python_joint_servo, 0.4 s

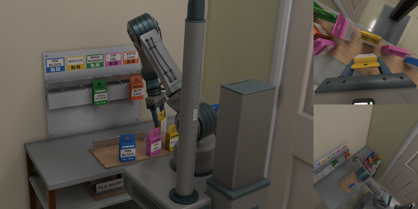R joints -14 42 -39 107 18 50 118, 486 -161 121, -22 -13 -97, -50 87 0, 63. Torso joints 533. Base. Camera -882 835 818, 76 -54 -34, -57 -82 3
arm.servo_j([-0.238, 0.731, -0.681, 1.871, 0.313, 0.868, 2.051])
arm.gripper.move(0.063)
torso.move(0.533)
base.move(0.000, 0.000, 0.000)

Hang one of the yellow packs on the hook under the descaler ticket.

arm.servo_j([-0.415, 0.560, -0.587, 1.943, 0.062, 0.764, 1.698])
arm.gripper.move(0.061)
